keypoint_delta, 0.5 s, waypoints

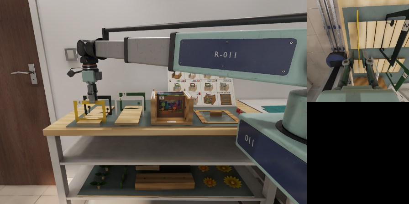R -284 182 755, 0 100 0, 2 0 100, 21. Base. Camera 1108, 0 25 97, 100 1 0

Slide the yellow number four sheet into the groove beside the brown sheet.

R500503500501500521500500479 B500500500
